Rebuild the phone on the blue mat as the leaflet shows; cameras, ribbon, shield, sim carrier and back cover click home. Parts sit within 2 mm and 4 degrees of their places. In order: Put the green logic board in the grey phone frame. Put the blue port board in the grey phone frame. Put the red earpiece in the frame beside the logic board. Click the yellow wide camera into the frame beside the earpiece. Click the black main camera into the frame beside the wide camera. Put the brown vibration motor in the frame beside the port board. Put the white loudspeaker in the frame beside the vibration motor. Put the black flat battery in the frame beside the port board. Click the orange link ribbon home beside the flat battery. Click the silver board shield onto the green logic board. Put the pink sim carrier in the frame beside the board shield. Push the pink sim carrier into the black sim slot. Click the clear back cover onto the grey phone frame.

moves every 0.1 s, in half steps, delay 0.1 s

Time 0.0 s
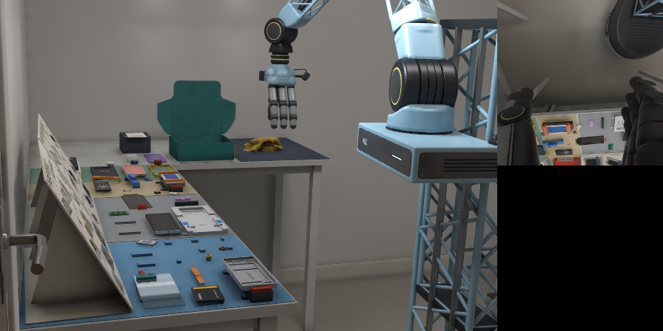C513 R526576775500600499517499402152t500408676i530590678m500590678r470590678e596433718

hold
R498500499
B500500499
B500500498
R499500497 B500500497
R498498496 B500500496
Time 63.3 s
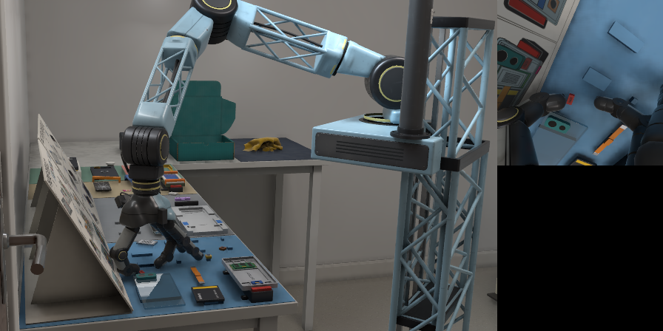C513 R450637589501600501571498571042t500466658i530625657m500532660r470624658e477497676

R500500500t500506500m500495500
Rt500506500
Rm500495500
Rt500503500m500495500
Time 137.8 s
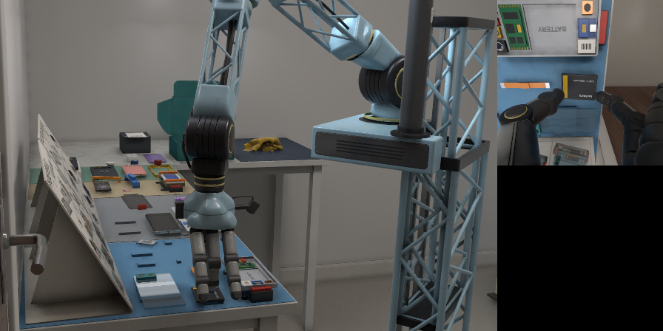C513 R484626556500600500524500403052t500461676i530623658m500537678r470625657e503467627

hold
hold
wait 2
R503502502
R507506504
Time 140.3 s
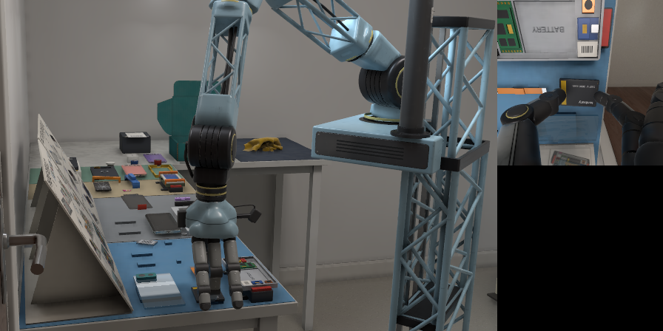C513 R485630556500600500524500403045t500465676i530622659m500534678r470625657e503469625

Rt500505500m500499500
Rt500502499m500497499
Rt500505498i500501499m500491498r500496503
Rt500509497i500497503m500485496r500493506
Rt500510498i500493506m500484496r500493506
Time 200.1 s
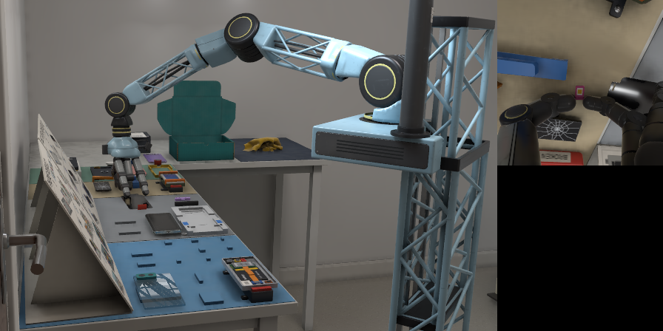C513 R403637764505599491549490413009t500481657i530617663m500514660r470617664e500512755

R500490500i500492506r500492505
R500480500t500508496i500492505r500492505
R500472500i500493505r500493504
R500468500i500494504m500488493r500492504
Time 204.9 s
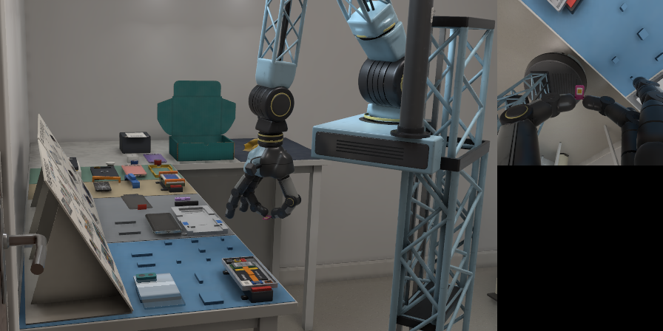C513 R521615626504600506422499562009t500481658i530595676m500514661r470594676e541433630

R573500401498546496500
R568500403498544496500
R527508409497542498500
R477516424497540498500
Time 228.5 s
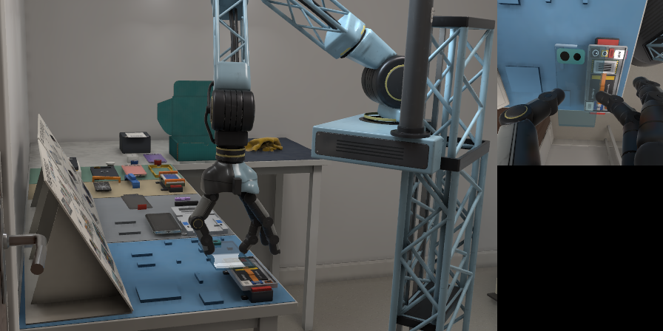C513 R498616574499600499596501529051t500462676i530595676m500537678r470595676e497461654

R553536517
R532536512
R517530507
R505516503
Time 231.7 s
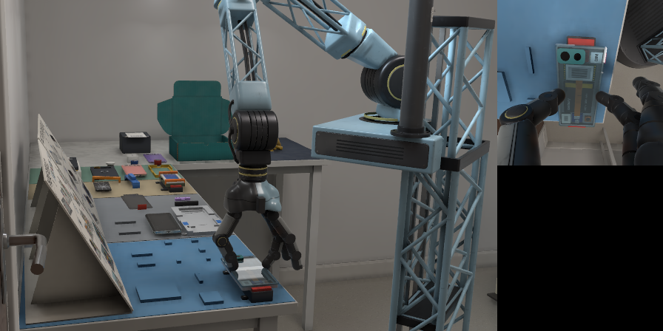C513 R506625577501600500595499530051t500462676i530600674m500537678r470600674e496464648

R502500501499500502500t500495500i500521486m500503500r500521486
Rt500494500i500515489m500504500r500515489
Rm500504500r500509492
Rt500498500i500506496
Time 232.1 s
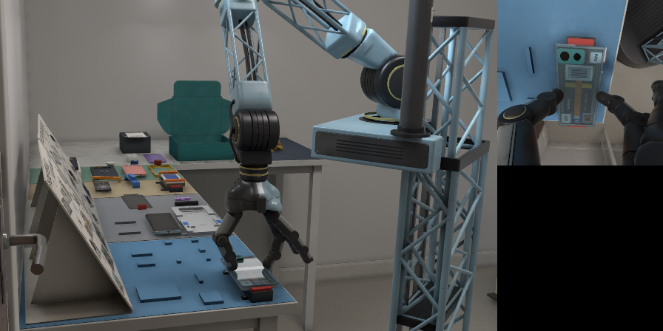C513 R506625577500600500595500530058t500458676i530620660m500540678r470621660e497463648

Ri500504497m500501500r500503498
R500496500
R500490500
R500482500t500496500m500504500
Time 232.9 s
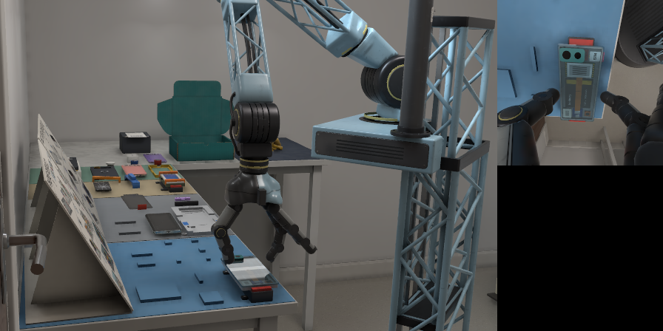C513 R506617577500600500595500530079t500448676i530625657m500550678r470625657e500459652

R502428501t500488500m500512500
R500416500t500488500m500512500
R502416501t500488500m500511500
R502428501t500488500m500511500
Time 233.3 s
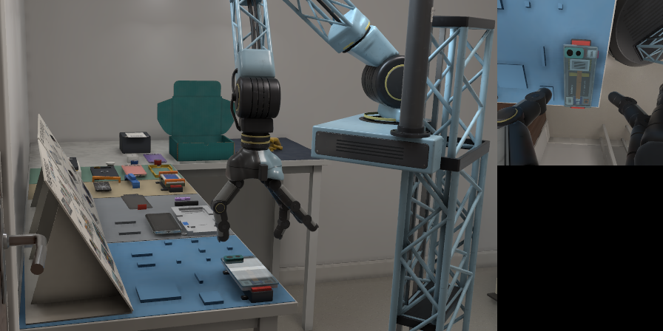C513 R506602577499600499595501530108t500434676i530625657m500565678r470625657e505450659

R501444503t500487500m500511500
R500466500t500487500m500511500
R500484500t500487500m500511500
Rm500511499
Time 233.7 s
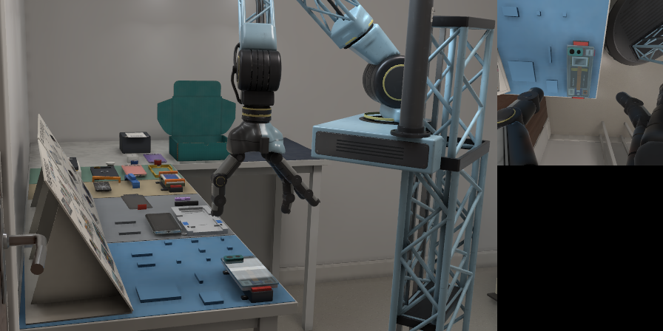C513 R506594577500600499595500530133t500421676i530625657m500577679r470625657e509446663

R500500500t500490500m500511500
Rt500494501
Rt500494499
hold
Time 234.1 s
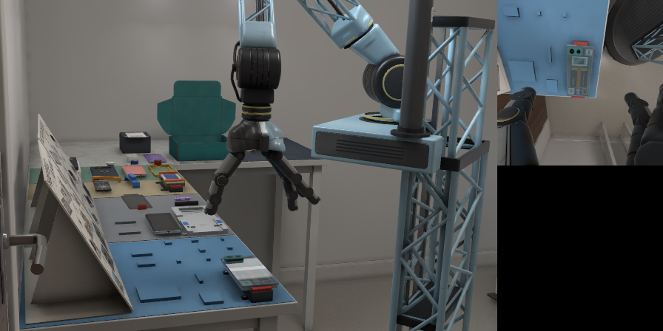C513 R506594577500600500595500530152t500410677i530625657m500591678r470625657e509446663

Rt500498499
hold
Rt500499500
hold
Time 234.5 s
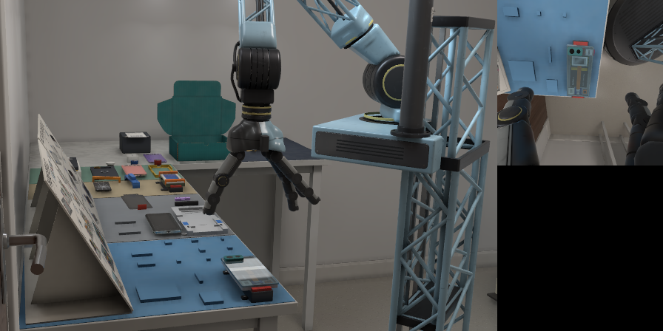C513 R506594577500600500595500530152t500407675i530625657m500590678r470625657e509446663

hold
hold
hold
hold
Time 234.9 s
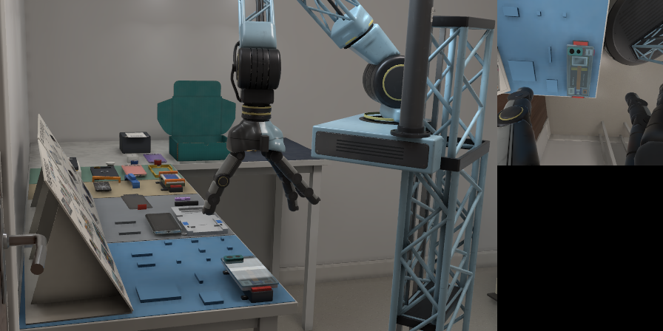C513 R506594577500600500595500530152t500407676i530625657m500590678r470625657e509446663

hold
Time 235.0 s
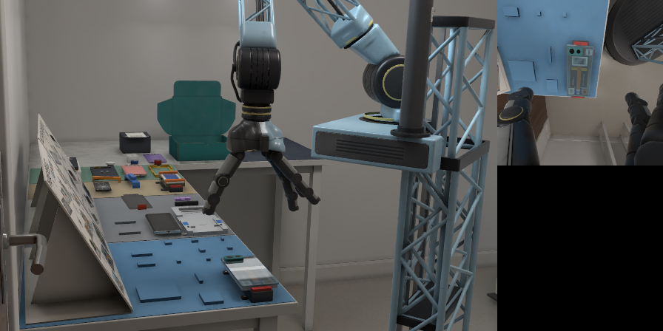C513 R506594577500600500595500530152t500407676i530625657m500590678r470625657e509446663

hold
hold
hold
hold
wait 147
done
